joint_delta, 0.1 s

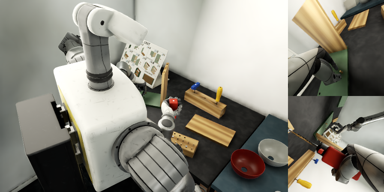R joints 25 5 -70 89 -57 -31 -2, 528 225 970, 98 15 -10, -15 99 2, 0, tips 17 39 130, 24 56 131, 5 48 130, -11 56 129. L joints 8 83 -52 99 59 -11 18, 483 570 822, 0 0 -100, -96 28 0, 5, tips 16 -35 134, 17 -66 135, 7 -47 80, -11 -43 71. Torso joints 822. Base. Camera -93 -474 1736, 40 68 -61, 87 -50 0

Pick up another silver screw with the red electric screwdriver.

R503497500497505499498500t494521493i498488495m500498499r500498500 L500500500500500500500501t500500500i499499500m500500500r500500500 B500500500
